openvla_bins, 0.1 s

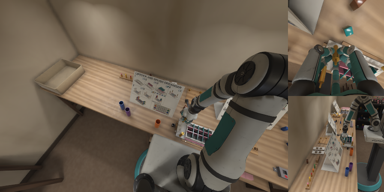R 331 184 840, 0 56 83, 65 63 -42, 23, tips 0 -20 146, 18 -6 146, 11 15 146, -12 15 146, -18 -7 146. Base. Camera 1676, 0 -55 -83

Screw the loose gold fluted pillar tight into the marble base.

128 128 128 128 105 94 46 128 128 128 128 128 128 128 128 128 128 128 128 128 128 128 128 128 128
